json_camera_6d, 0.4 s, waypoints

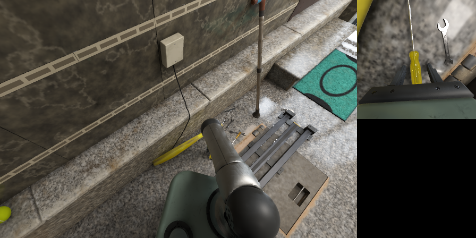R 262 253 1245, 0 50 86, 97 21 -13, 55. Base. Head 15 60. Camera 1218, 0 -50 -87
{"arm": {"position": [0.262, 0.253, 1.245], "rotation": [0.247, -0.837, 0.488, 0.969, 0.213, -0.126], "gripper": 0.055}, "base": [0.000, 0.000, 0.000], "head": [0.261, 1.046]}

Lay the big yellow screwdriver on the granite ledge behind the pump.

{"arm": {"position": [0.262, 0.252, 1.244], "rotation": [0.247, -0.838, 0.486, 0.969, 0.213, -0.126], "gripper": 0.000}, "base": [0.000, 0.000, 0.000], "head": [0.262, 1.047]}
